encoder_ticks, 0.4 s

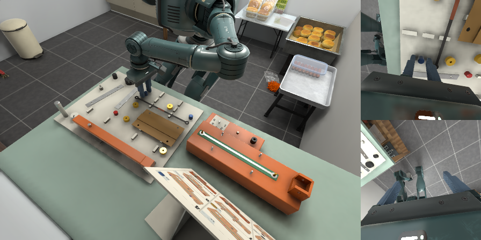R joints 147 48 -115 109 -50 97 -125, 357 -214 268, 0 0 -100, 0 -100 0, 110. L joints 93 54 -96 120 -90 86 -11, 390 207 25, 0 0 -100, 97 24 0, 28. Torso joints 249. Base. Camera 649 726 561, -41 -46 -79, -77 64 2
3724,2597,734,3292,1481,3157,628,110,3108,2668,959,3410,1024,3031,1924,28,249,0,0,2048

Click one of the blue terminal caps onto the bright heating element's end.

3724,2597,734,3292,1481,3157,628,110,3107,2669,959,3411,1023,3031,1918,0,249,0,0,2048
